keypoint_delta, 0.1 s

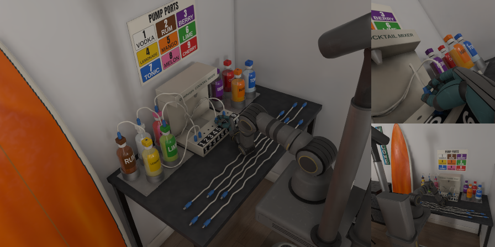R 48 995 1267, -88 6 46, 43 -29 86, 7, tips 19 33 104, 22 54 106, 5 52 106. Base. Camera 1072, -7 62 78, 99 11 0

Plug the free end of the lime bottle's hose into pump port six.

R501494504502498502496507491t496517493i496484495m499488495 B500500500
